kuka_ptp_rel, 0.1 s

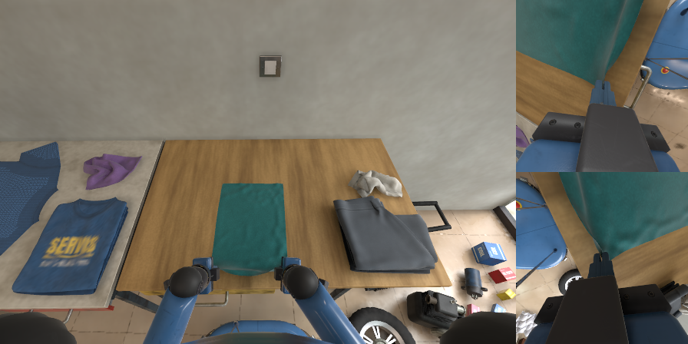R joints -34 -26 122 -9 -74 -52, 326 -87 845, 38 9 -92, 92 -7 38, 3. L joints -15 -31 125 -1 -71 -73, 326 152 846, 39 -9 -92, -92 -5 -38, 3. Torso joints 732. Base. Head 0 52. Camera 105 0 1652, 62 0 -78, 0 -100 0

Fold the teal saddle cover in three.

R: PTP_REL {A1 0.34, A2 2.14, A3 0.25, A4 -0.21, A5 -4.12, A6 -1.52}
R: GRIP(6.3)
L: PTP_REL {A1 -0.54, A2 2.01, A3 0.42, A4 -0.88, A5 -3.96, A6 -0.18}
L: GRIP(4.8)
